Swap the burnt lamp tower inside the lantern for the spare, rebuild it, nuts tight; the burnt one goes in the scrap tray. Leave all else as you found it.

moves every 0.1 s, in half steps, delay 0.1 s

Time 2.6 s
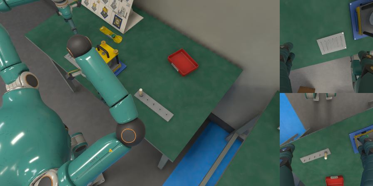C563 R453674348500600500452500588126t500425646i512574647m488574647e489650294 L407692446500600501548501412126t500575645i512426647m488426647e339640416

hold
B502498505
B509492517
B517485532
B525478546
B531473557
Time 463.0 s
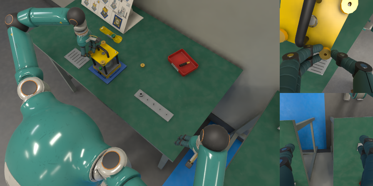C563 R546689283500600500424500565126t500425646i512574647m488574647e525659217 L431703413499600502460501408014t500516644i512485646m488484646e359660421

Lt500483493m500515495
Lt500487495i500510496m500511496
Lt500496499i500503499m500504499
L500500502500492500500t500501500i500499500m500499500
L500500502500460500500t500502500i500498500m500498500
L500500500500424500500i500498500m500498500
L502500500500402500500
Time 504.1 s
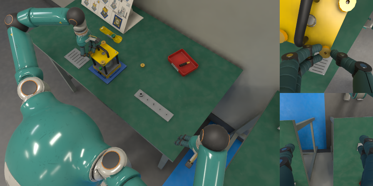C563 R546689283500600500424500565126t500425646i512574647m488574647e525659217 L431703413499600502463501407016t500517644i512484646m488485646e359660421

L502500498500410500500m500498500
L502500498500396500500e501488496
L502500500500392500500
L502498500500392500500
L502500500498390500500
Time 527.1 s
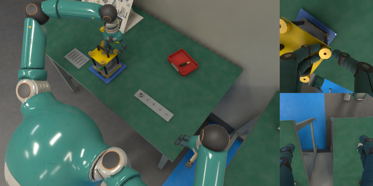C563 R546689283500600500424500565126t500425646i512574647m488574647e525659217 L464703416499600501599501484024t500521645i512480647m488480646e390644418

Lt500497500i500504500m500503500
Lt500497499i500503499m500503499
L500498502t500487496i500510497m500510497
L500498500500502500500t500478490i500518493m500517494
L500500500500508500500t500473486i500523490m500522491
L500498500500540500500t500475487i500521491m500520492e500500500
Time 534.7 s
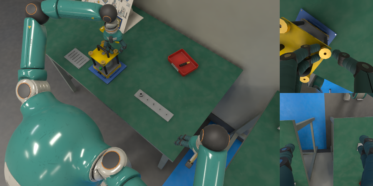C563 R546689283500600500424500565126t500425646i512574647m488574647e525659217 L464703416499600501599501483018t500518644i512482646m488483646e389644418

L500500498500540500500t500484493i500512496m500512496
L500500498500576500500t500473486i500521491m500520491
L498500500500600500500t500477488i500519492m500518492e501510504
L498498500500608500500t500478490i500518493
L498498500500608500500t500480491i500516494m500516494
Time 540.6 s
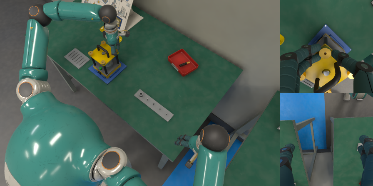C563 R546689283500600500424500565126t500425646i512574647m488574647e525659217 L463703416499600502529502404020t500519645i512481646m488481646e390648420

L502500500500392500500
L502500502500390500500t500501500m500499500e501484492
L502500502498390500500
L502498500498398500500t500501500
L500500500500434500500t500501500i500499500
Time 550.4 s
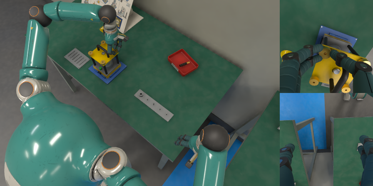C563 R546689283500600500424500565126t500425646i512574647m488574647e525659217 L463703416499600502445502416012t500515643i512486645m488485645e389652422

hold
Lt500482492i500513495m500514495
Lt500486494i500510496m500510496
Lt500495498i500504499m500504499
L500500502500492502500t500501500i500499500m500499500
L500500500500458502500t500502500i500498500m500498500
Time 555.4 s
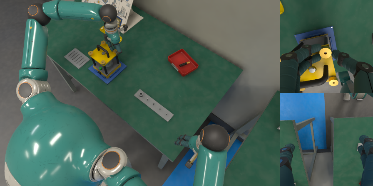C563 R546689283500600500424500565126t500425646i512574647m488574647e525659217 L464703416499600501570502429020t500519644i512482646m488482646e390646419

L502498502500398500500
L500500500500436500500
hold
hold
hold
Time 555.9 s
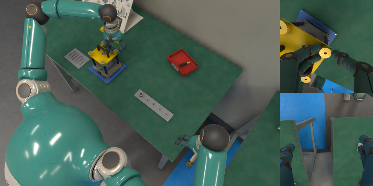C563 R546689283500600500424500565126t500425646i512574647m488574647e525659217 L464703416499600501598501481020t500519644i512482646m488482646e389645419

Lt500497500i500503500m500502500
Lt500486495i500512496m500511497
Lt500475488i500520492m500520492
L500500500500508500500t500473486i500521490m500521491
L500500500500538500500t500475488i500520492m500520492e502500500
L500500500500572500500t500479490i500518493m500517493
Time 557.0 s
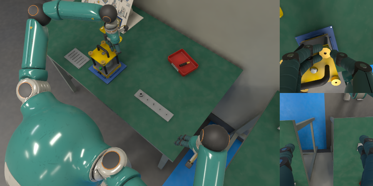C563 R546689283500600500424500565126t500425646i512574647m488574647e525659217 L463703416498600502519502402014t500516644i512485646m488485646e390649421

L498500502500612498500i500511496
L498500502500610498500t500487495m500510497
L498500502500602500500e497510506
L498500502500564500500i500510496m500509497
L500500500500522500500t500487495
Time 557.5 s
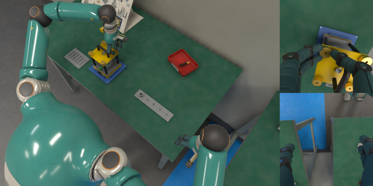C563 R546689283500600500424500565126t500425646i512574647m488574647e525659217 L463703416499600502444501417014t500516644i512485646m488485646e389651422

Lt500488496i500509497m500508497
Lt500489496
Lt500492497i500506498m500506498
Lt500497499i500502499m500502499
L500500500500494500500t500501500i500499500m500499500
L500500500500462500500t500502500i500498500m500498500
L500502500500428500500t500502500i500498500m500498500
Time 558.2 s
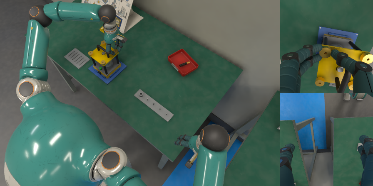C563 R546689283500600500424500565126t500425646i512574647m488574647e525659217 L463703416499600502460501409018t500519645i512483646m488483646e389651422

L502502500500406500500e501488494
L502500498500396502500
L502498498500390500500
L502500500500390500500e499484492
L502500502500390500500i500499500m500499500
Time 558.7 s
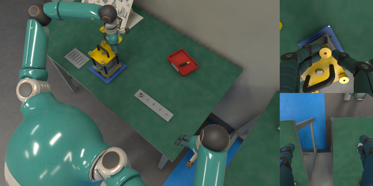C563 R546690283500600500424500565126t500425646i512574647m488574647e525659217 L464703416498600501555502416020t500520645i512482646m488482646e390648420

L502498500500390500500
L502500502500390500500i500499500e501484492
L502500502500398500500i500499500
L502500500500438500500t500501500i500499500
L500500500500478500500i500499500m500499500
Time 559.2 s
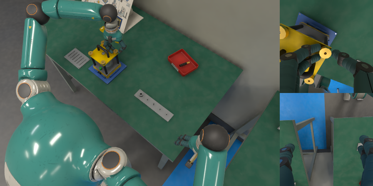C563 R546689283500600500424500565126t500425646i512574647m488574647e525659217 L464703416498600501598502481022t500520645i512481646m488481646e390644419

Lt500502500i500499500
hold
Lt500497500i500504500m500504500
Lt500497499i500503499m500502499
Lt500487496i500510497m500509497
Lt500499500i500502500m500501500
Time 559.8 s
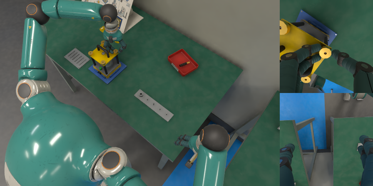C563 R546689283500600500424500565126t500425646i512574647m488574647e525659217 L464703416499600501598502481016t500517644i512483646m488484645e390644419

L500500500500508500500t500490497i500509497m500508498
L498500500500538500500t500482492i500516494m500515495
L498500498500572500500t500477489i500520492m500518493e499506504
L498500498500594500500t500480490i500516494m500515494
L498500498500604500500t500481491i500514495m500514495
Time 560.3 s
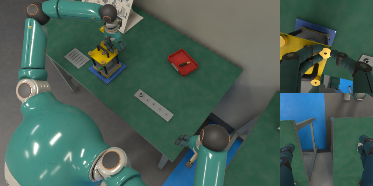C563 R546689283500600500424500565126t500425646i512574647m488574647e525659217 L464703416498600501579502438013t500516644i512486645m488486645e390646420

L498500500500608500500t500482492m500513495e499512506
L498500500500610500500t500484493i500513495m500512495
L496500499500610500500t500485494i500511496m500511496
L496500499500610500500t500486494m500510496e497512506
L498500502500610500500t500487495i500510497m500509497
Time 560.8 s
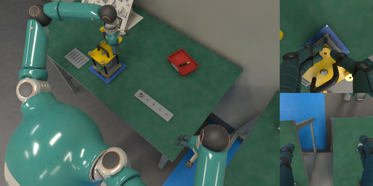C563 R546690283500600500424500565126t500425646i512574647m488574647e525659217 L463703416499600502478502403013t500516644i512485646m488486645e389650421

L498500502500602500500t500488495i500509497
L498500502500564500500m500508497
Lt500489496i500509497
L498500502500504500500i500508497m500507497
Lt500490496
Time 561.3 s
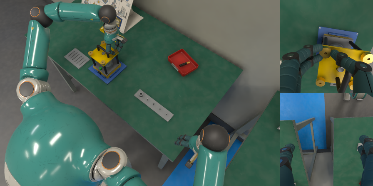C563 R546689283500600500424500565126t500425646i512574647m488574647e525659217 L463703416499600502442501419014t500516645i512485646m488485646e389652422

Lm500507498
L500500500t500493497i500506498m500505498
L500500500500498500500t500498499i500502499m500502499
L500500502500492500500t500501500i500499500m500499500e496494497
L500500500500462500500t500502500i500498500m500498500e499490496
L500500500500428500500t500502500i500497500m500497500
L500500500500404500500i500498500m500498500
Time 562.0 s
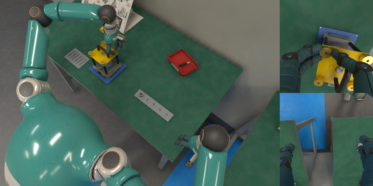C563 R546689283500600500424500565126t500425646i512574647m488574647e525659217 L463703416499600502466502406019t500519645i512482646m488483646e389651422

L502500500500394500500e501484492
L504500501500390500500
L504500501500390500500
L502500500498392500500e501484492
L502500500498390500500
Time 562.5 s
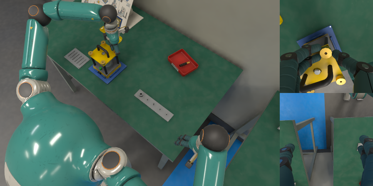C563 R546689283500600500424500565126t500425646i512574647m488574647e525659217 L464703416498600501563502422021t500520645i512482646m488482646e390647420

L502500500500390500500
L502500500500396500500i500499500
L500500502500434500500m500499500
Li500499500
L500500500
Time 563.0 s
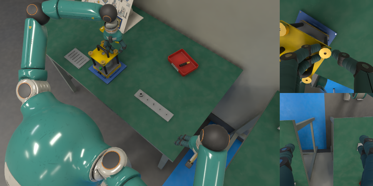C563 R546689283500600500424500565126t500425646i512574647m488574647e525659217 L464703416499600501598501481021t500520645i512481646m488481646e389645419

Lt500501500i500499500e503492496
hold
L500500500500500500500t500502501m500499501
Lt500498501i500504500m500503501
L500500500t500498500i500503500m500502500
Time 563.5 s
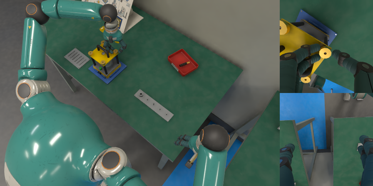C563 R546689283500600500424500565126t500425646i512574647m488574647e525659217 L464703416499600501598501481021t500520645i512482646m488481647e390644419

Lt500487495i500510497m500510497
Lt500497499i500502499m500503499
L500500498500508500500t500490496i500508497m500509497
L500500498500538500500t500482493i500513495m500515495
L498500498500572500500t500478490i500517493m500518493
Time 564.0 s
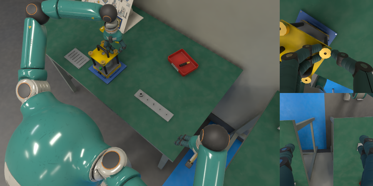C563 R546689283500600500424500565126t500425646i512574647m488574647e525659217 L464703416499600501592502462015t500516644i512484646m488484646e390645419

L498498498500594500500
L498498498500604500500t500481491i500515494e499508504
L498498500500610500500t500483492i500513495m500515494
L496498499500610500500t500484493i500512496m500514495
L496500499500610498500t500485493i500511496e495510505
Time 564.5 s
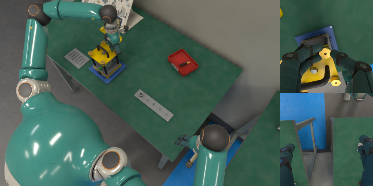C563 R546689283500600500424500565126t500425646i512574647m488574647e525659217 L464703416498600501529502404014t500516644i512485646m488484646e390649421

L496500499500612498500t500485494m500513495
L496498501500610500500t500486494i500510496
L498498502500600500500
L498500502500564500500t500487495m500512496
Li500509497
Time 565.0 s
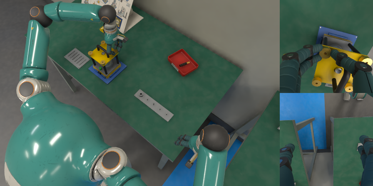C563 R546689283500600500424500565126t500425646i512574647m488574647e525659217 L463703416499600502442501418015t500516645i512485646m488484646e389652422

hold
Lm500511496
Lt500491496i500507497m500508497
Lt500497499i500502499m500503499
L500500500500492500500t500501500i500499500m500499500
L500500500500462500500t500502500i500498500m500498500e499486494
L500500500500426500500t500502500i500498500m500498500
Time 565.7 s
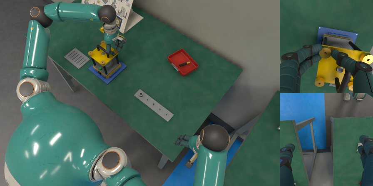C563 R546690283500600500424500565126t500425646i512574647m488574647e525659217 L463703416499600502459501409019t500519645i512483646m488482646e389651422

L502498500500404500500
L504500501500394500500i500499500
L502500500500392500500e503484492
L502500500500392500500
L502500500500390500500
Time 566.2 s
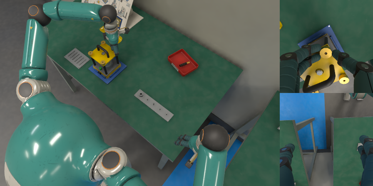C563 R546689283500600500424500565126t500425646i512574647m488574647e525659217 L463703416498600502546502411021t500520645i512482646m488481646e389648420

L502502500500390500500i500499500m500499500e501484492
L502500500500390500500t500501500
L502498502500398500500
L500500502500436500500i500499500
L500500500t500501500
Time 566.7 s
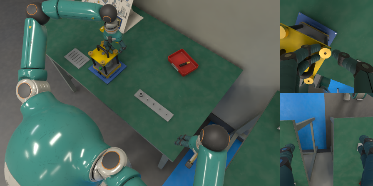C563 R546689283500600500424500565126t500425646i512574647m488574647e525659217 L464703416499600501598502481023t500520645i512480646m488480646e390645419

hold
hold
Lt500496500i500504500m500505500
hold
hold
Lt500496500i500499500m500502500
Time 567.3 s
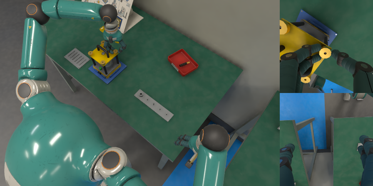C563 R546689283500600500424500565126t500425646i512574647m488574647e525659217 L464703416499600501598502481018t500518645i512482646m488483647e390645419

L500500500500502500500t500496499i500504499m500504499
L500500500500508500500t500485494i500512496m500512495
L500500500500532500500t500478488i500520492m500519491
L500500500500560500500t500482492i500514495m500515494e500504502
L498498498500574500500t500482492i500514495m500515494
L498498498500576500500
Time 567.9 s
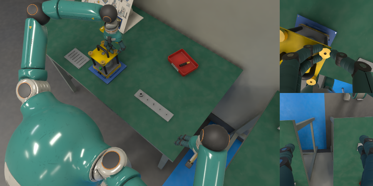C563 R546690283500600500424500565126t500425646i512574647m488574647e525659217 L464703416498600502583502445013t500515644i512485646m488485646e390646419

L498498500500574500500m500516494
L498498500500572500500t500481491i500515494e500504502
L498498500500570500500t500480491m500516494
L498498500500570500500t500479490
L498500500500568500500i500515494m500517493
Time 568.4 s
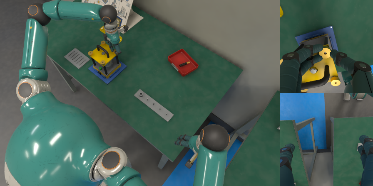C563 R546689283500600500424500565126t500425646i512574647m488574647e525659217 L463703416498600502537502407013t500515645i512485646m488486646e390648421

L498500500500568500500i500516494
L498498500500570500500t500478489i500516493m500518492e498504502
L498498502500568500500i500517493
L498498502500568500500t500477488
L498498502500564500500i500518492m500519492
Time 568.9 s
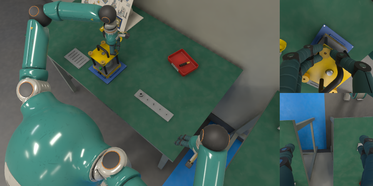C563 R546689283500600500424500565126t500425646i512574647m488574647e525659217 L463703416499600502466502406012t500515644i512485646m488486646e389651422

L500500500500540500500t500475486i500520491m500520491
L500500500
hold
Lt500475487
Lt500481491i500515494m500515494
Lt500493497i500505498m500505498
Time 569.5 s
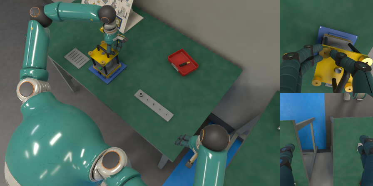C563 R546689283500600500424500565126t500425646i512574647m488574647e525659217 L463703416499600502451502413014t500516645i512484646m488485646e389652422

L500498500t500501500i500499500m500499500
L500496500t500502500i500498500m500498500
L500496500t500503500i500497500m500497500
L500486500t500503500i500497500m500496500
L500472500t500503500i500497500
L500454500t500502500i500497500m500496500e501478490
L500440498500502500500t500502500e504472486
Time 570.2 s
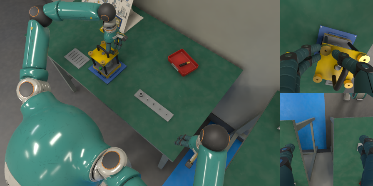C563 R546689283500600500424500565126t500425646i512574647m488574647e525659217 L463698416499600502451501413022t500520645i512480646m488481646e389649421

L500448498i500498500
L500466500t500502501
L500482502
hold
hold
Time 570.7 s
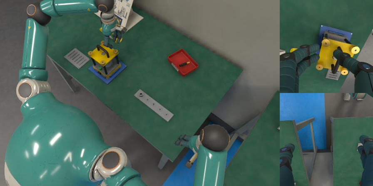C563 R546689283500600500424500565126t500425646i512574647m488574647e525659217 L463688416499600502450502413027t500523645i512478646m488479646e390646419

hold
hold
hold
L500502500
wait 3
L498486500t500508500i500492500m500491500
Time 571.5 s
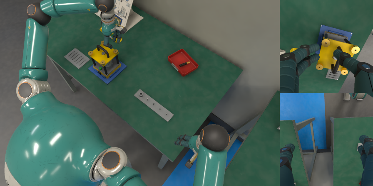C563 R546689283500600500424500565126t500425646i512574647m488574647e525659217 L463688416499600502450502413028t500523646i512478646m488478646e390646419

L492472501t500517500i500483500m500483500
L475468504t500524500i500476500m500476500
L454474511t500527500i500473500m500473500
L427486517t500522500i500477500m500477500
L408496521e413508501
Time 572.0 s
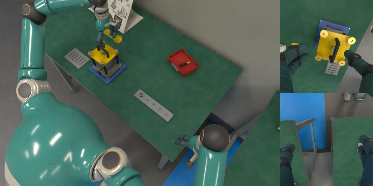C563 R546690283500600500424500565126t500425646i512574647m488574647e525659217 L453682418499600502450502413087t500553646i512449647m488449647e382646419

L398500521t500506499e404512496
L398500521
L398500523
L398500523
L398500523
